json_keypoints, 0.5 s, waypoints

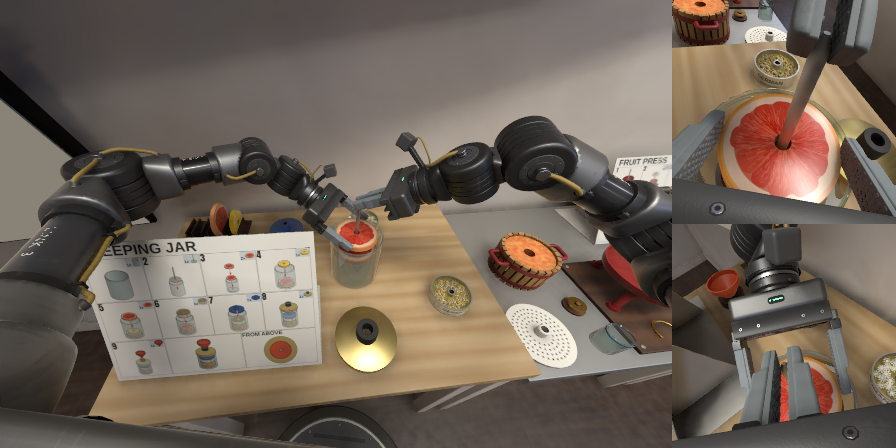R 523 -11 254, 27 78 -56, 94 -33 -1, 8. L 524 -4 164, -29 -82 -50, -94 33 0, 97. Base. Head 5 45. Camera 131 7 579, 70 6 -71, 9 -100 0
{"right": {"points": [490.4, -104.7, 321.3, 509.4, -6.3, 253.8, 535.7, -15.5, 253.6]}, "left": {"points": [558.7, 94.1, 224.4, 469.1, 15.2, 164.7, 579.5, -23.1, 164.2]}, "base": [0.0, 0.0, 0.000], "head": [0.091, 0.789]}

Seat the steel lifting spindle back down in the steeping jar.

{"right": {"points": [490.0, -104.6, 356.2, 512.7, -7.4, 288.9, 531.6, -14.0, 288.7]}, "left": {"points": [558.9, 94.2, 225.5, 470.7, 14.8, 165.8, 578.1, -22.6, 165.4]}}
